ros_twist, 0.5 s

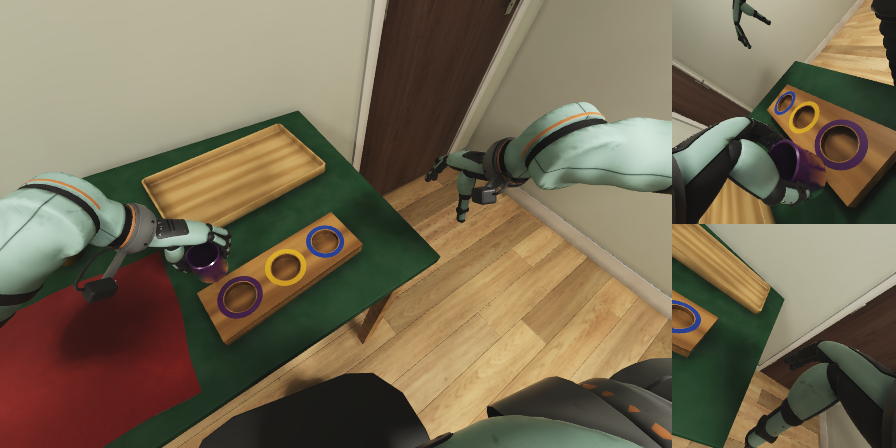R 386 -334 176, 0 0 -100, 100 0 0, 81, tips 13 -10 103, 18 89 104, 3 90 105. L 424 90 106, 1 1 -100, -24 97 0, 48, tips 13 -10 105, 18 -70 105, 3 -71 105. Base. Camera 148 -27 532, 54 -23 -81, -32 -94 5

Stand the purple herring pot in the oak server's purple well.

right_twist: {linear: {x: 0.000, y: -0.001, z: 0.000}, angular: {x: 0.00, y: 0.00, z: 0.00}}
right_gripper: {position: 0.081}
right_thumb: {thumb_x: 0.000, thumb_y: 0.000, thumb_z: 0.000}
right_index: {index_x: 0.000, index_y: 0.000, index_z: 0.000}
right_middle: {middle_x: 0.000, middle_y: 0.000, middle_z: 0.000}
left_twist: {linear: {x: -0.083, y: -0.059, z: -0.043}, angular: {x: -0.01, y: 0.01, z: -0.45}}
left_gripper: {position: 0.033}
left_thumb: {thumb_x: 0.000, thumb_y: 0.000, thumb_z: 0.000}
left_index: {index_x: 0.000, index_y: 0.000, index_z: 0.000}
left_middle: {middle_x: 0.000, middle_y: 0.000, middle_z: 0.000}
cmd_vel: {linear: {x: 0.000, y: 0.000}, angular: {z: 0.000}}
